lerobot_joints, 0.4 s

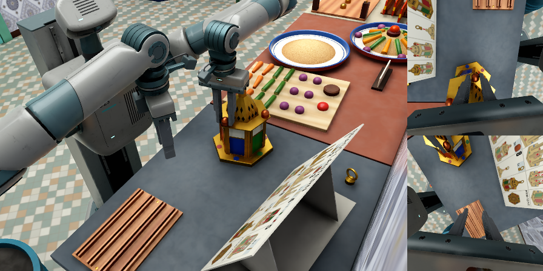R joints 124 29 -83 108 -54 102 23, 454 -98 240, 0 0 -100, 88 -47 0, 42. L joints 121 38 -90 123 -59 92 11, 434 142 151, 0 0 -100, -96 -27 0, 27. Torso joints 487. Base. Camera 939 -449 794, -53 52 -67, 75 66 -8
{"right_j1.pos": 123.6, "right_j2.pos": 29.3, "right_j3.pos": -82.7, "right_j4.pos": 108.0, "right_j5.pos": -54.2, "right_j6.pos": 101.7, "right_j7.pos": 22.7, "right_grip.pos": 33, "left_j1.pos": 121.5, "left_j2.pos": 37.5, "left_j3.pos": -90.5, "left_j4.pos": 122.6, "left_j5.pos": -58.9, "left_j6.pos": 92.2, "left_j7.pos": 11.3, "left_grip.pos": 21, "t1.pos": 486.5, "forward.pos": 0.0, "left.pos": 0.0, "turn_left.pos": 0.0}

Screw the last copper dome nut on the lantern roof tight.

{"right_j1.pos": 123.5, "right_j2.pos": 29.3, "right_j3.pos": -82.8, "right_j4.pos": 108.1, "right_j5.pos": -54.3, "right_j6.pos": 101.6, "right_j7.pos": 22.8, "right_grip.pos": 33, "left_j1.pos": 119.8, "left_j2.pos": 37.7, "left_j3.pos": -88.4, "left_j4.pos": 123.0, "left_j5.pos": -59.7, "left_j6.pos": 93.1, "left_j7.pos": 2.6, "left_grip.pos": 12, "t1.pos": 487.5, "forward.pos": -0.1, "left.pos": 0.1, "turn_left.pos": 0.0}
